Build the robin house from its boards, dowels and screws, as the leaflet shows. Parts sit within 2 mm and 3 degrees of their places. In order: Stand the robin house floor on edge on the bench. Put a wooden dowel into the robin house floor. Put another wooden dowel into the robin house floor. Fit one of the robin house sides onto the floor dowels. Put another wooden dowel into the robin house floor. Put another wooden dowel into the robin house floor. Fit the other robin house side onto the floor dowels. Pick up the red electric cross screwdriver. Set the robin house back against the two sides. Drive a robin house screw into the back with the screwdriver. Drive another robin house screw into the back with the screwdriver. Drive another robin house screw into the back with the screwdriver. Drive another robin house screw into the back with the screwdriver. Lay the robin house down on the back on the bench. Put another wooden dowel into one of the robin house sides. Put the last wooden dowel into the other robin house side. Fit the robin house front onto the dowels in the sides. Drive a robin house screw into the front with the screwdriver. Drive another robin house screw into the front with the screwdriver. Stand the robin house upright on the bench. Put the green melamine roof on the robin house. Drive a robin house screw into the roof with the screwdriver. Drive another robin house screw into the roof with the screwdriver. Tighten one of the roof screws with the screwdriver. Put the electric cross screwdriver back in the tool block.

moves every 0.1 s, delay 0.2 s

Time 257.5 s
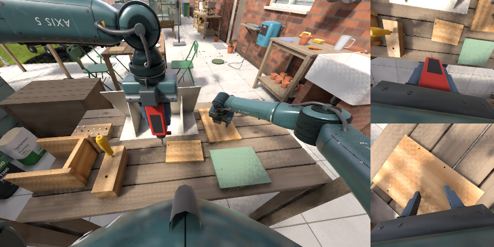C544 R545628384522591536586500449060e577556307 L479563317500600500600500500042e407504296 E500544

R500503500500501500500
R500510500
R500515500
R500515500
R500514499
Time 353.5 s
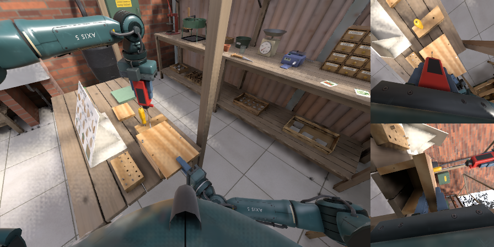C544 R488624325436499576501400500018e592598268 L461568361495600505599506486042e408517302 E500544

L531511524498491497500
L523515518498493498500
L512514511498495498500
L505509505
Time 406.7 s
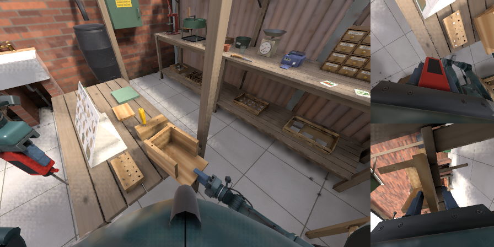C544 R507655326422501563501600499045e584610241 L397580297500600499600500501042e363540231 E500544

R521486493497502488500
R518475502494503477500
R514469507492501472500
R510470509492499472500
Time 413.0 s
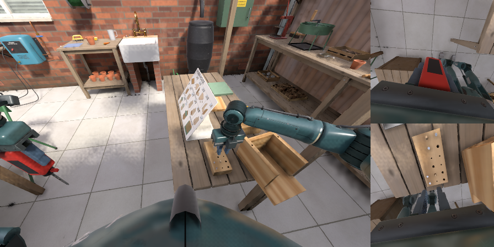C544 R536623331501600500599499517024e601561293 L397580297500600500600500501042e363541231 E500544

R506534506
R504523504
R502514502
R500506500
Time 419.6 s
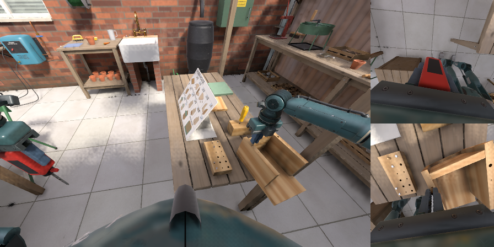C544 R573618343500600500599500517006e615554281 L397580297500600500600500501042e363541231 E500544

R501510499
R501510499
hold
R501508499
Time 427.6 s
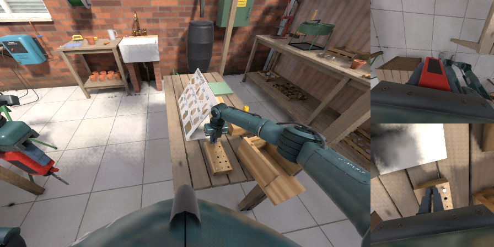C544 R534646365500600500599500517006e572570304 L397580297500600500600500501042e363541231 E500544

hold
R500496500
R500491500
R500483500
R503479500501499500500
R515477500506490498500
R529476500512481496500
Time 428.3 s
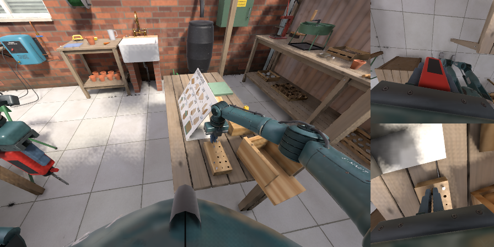C544 R534643365500600500599500517006e573569304 L397580297501600500600499501042e363541231 E500544

R540478500516479494500e552484482
R545480499518481493500e552482478
R549480499518487492500e550485472
R551480498517495493500e545487469
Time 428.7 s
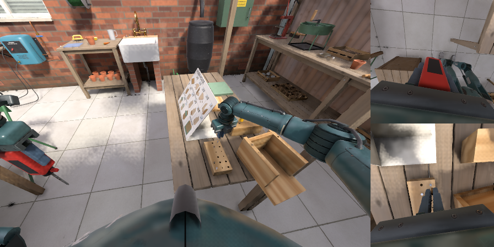C544 R544633365504599515593491536006e589564300 L397580297501600500600499501042e362540231 E500544

R554479497515504494500
R555479495511511496500
R554480494505517500500
R554481492498520503500
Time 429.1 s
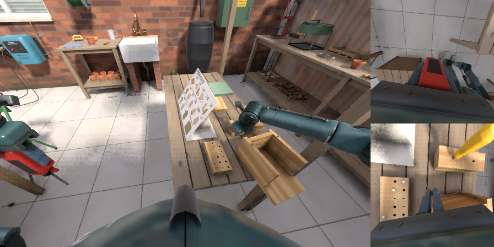C544 R566625364511591540587472540006e608558288 L397580297501600500600499501042e362541231 E500544

R552482490491519508500
R550484489486516511500
R546486488481510512500
R539489488479503512500
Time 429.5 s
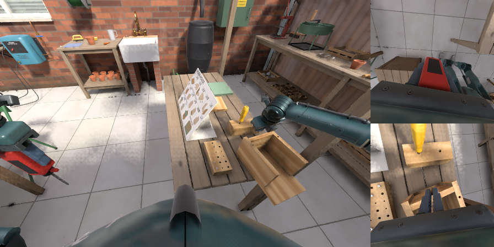C544 R588617361518592535596475517006e617553279 L397580297501600500600499501042e363541231 E500544

R529494491482498510500
R519500494487495507500
R511503497493496504500
R505504498497498502500
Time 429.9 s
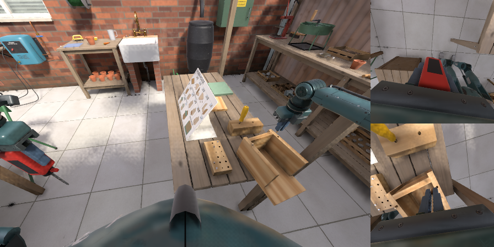C544 R605612357504600507599495513006e617551279 L397580297500600500600500501042e363541231 E500544

R502504499
hold
hold
hold
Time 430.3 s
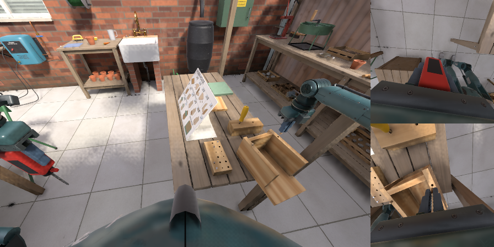C544 R608613356500600500599500517006e616551281 L397580297500600500600500501042e363541231 E500544

hold
R500502500
R500505500
R500508501
R500509501e498500503
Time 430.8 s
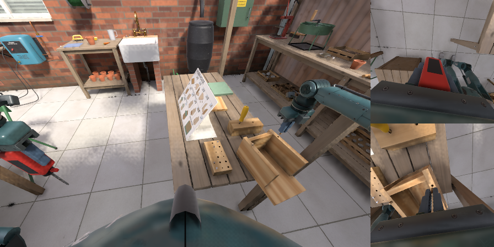C544 R608614356500600500599500517006e616551281 L397580297500600500600500501042e363540231 E500544

R500507500
R500504500
hold
hold
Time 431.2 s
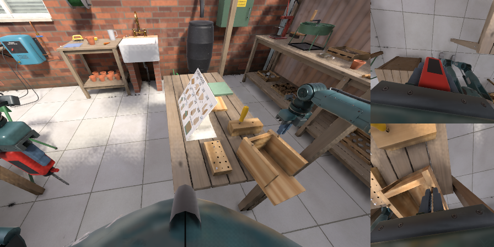C544 R608617356500600500599500517006e615552282 L397580297500600500600500501042e363541231 E500544

hold
R501503500
R502507500
R501509500
R501509500
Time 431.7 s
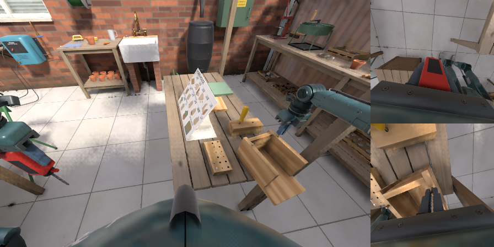C544 R608618356500600500599500517006e615552282 L397580297500600500600500501042e363541231 E500544

R501510500
hold
R501508500
R501508500
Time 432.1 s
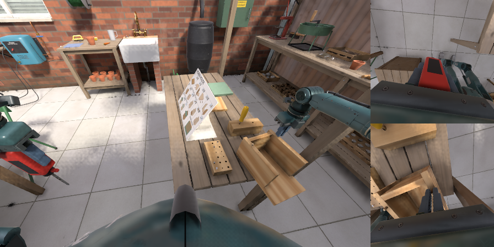C544 R608620357500600500599500517006e615553282 L397580297501600500600499501042e363541231 E500544

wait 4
R501504500
R501502500500500500510
R500501500
hold
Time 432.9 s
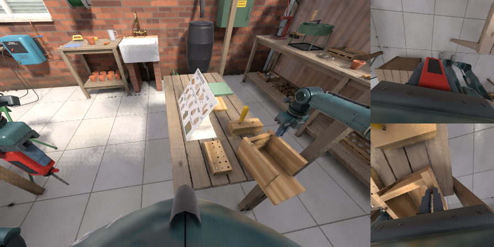C544 R608621356500600500599500517006e615554282 L397580297501600500600499501042e363541231 E500544

hold
R500498500
R501494500
R501490500
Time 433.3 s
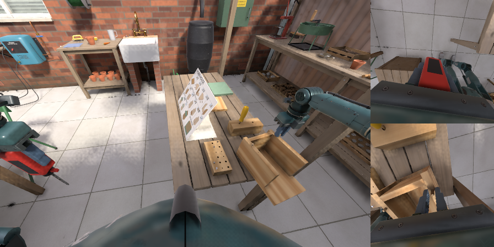C544 R608621356500600500599500517016e615554282 L397580297500600500600500501042e363541231 E500544

R500491500
R499494500
hold
hold
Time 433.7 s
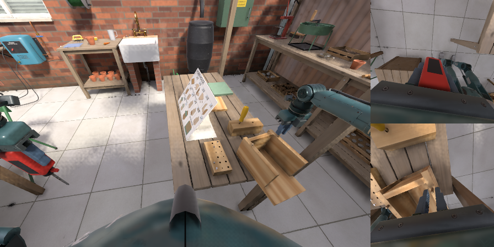C544 R608618356500600501599500517016e615553282 L397580297500600500600500501042e363541231 E500544

R501500500500500500484
hold
R500500500
hold
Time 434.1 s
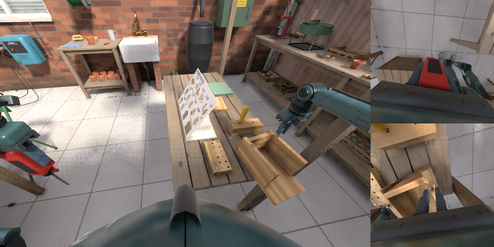C544 R608617356500600501599500517011e615552282 L397580297500600500600500501042e363541231 E500544

hold
hold
R500503500
R500509500
R500513500
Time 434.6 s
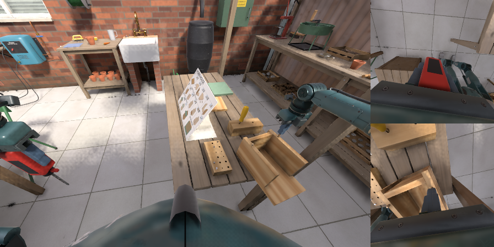C544 R608617356500600501599500517000e615552282 L397580297500600500600500501042e363541231 E500544

R501518499
R501523499
R501524499
R501524499
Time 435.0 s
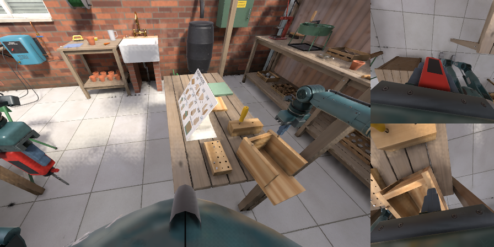C544 R608619357500600501599500517000e615553282 L398580297501600500600499501042e363541232 E500544

R501524499
R501524499
hold
R501524498
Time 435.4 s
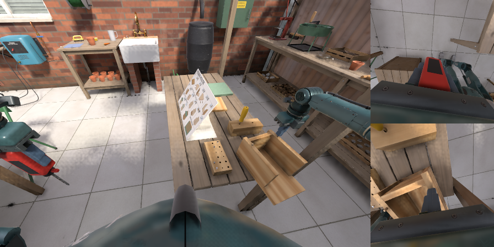C544 R609621358500600502599500517000e615554283 L398580297501600500600499501042e363541232 E500544

hold
R502524498
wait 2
R501515499
R500507500499500500500
R500502500500500500500
R500497500
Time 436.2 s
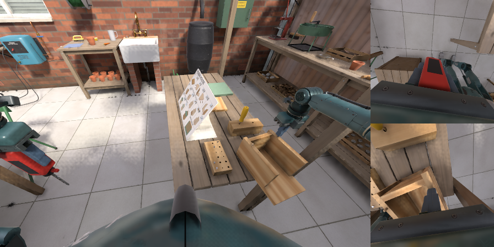C544 R608621357500600501599500517000e615554283 L398580297501600500600499501042e363541232 E500544

R500491500
R499485500502499499540
R497484498510492492540
R493486495518485486540
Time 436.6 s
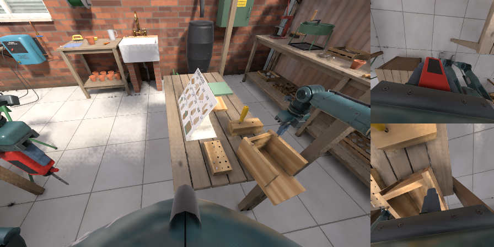C544 R608618357500600501599500517000e615553282 L397580297500600500600500501042e363541231 E500544

R489489492523481485540
R486492492524481487540
R482493491525481490540
R479493490526480494540
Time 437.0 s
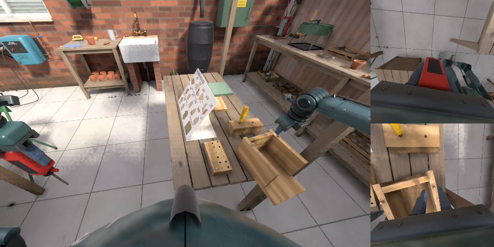C544 R604613354514595529591476534032e623550271 L397580297501600500600499501042e363541231 E500544

R477492487525480497540
R475492486523479500540
R472491484522477503540
R470491482520475504538
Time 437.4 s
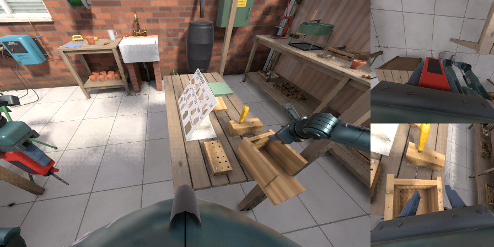C544 R595609349507576564577455545068e629548254 L397580297501600500600499501042e363541231 E500544

R468492479517472505500
R468493479514471505500
R477495484509478503500
R486498490504487501500
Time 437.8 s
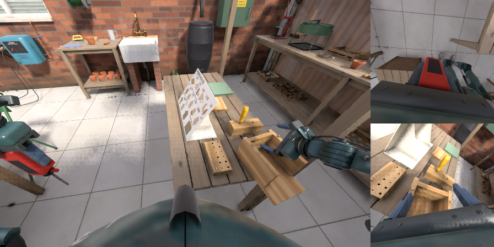C544 R582606341475556579561446557104e632542241 L397580297501600500600499501042e363541231 E500544

R492499494502491500500
R494499495501492500500
R494499495501493499500
R494499495501493499500
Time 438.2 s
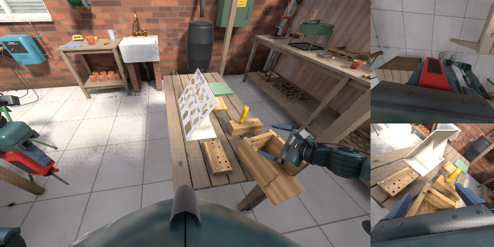C544 R577605336459550576550443565110e632540238 L397580297500600500600500501042e363541231 E500544

R493498495501493500500
R494499496501493500500
R493499495501492500500
R491498493501489499500
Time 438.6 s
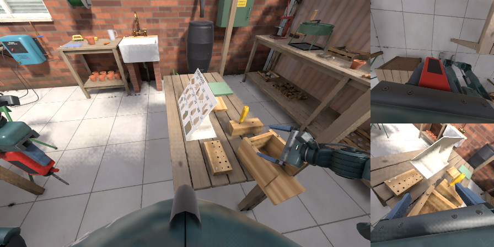C544 R574604334452549573543441568110e632539237 L397580297500600500600500501042e363541231 E500544

R487498490500485497500
R485499487500483496500
R484499485500480495500
R481499482500475492500e500503504
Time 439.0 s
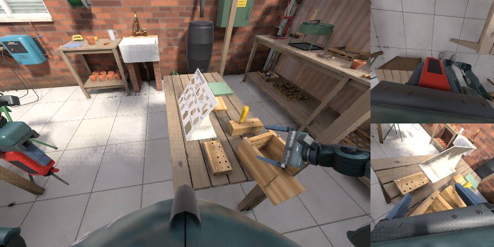C544 R569603331441549563529439574110e632539238 L397580297500600500600500501042e363541231 E500544

R480500479498472489500
R481501478498472486500e499513509
R484502479498472484500
R486502481498474482500
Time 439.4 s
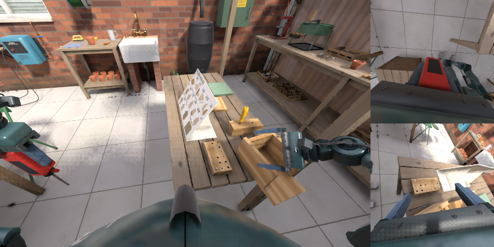C544 R562604322429559538492439579110e632540239 L397581297500600500600500501042e363540231 E500544

R488502482498475480500e492549511
R490504483499475479500
R493507480499474475500
R496504484501475473500
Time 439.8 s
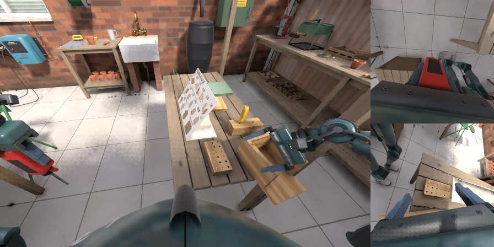C544 R555603315435575513452447569110e631547245 L397580297501600500600499501042e363541231 E500544

R494500488503476475500
R493500488503476476500
R494500489504477476500
R495500491505480479500
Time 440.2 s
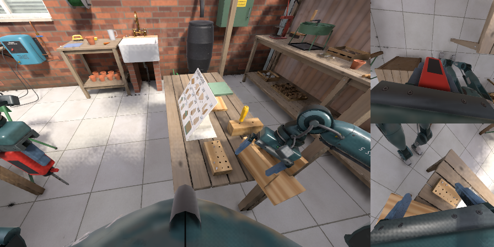C544 R553605309466594497415471543110e625565255 L397580297500600500600500501042e363540231 E500544

R496500492504483482500e487503526
R497500494503488487500e493494520
R498499497502493492500e497491514
hold
